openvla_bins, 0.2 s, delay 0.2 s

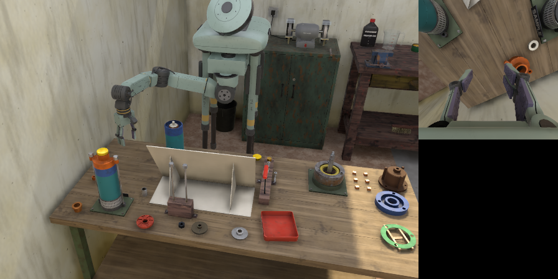R -399 -4 1802, 0 85 53, -67 40 -63, 63. Base. Camera 1142, 0 -85 -53

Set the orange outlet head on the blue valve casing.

128 128 128 128 128 128 135 150 104 128
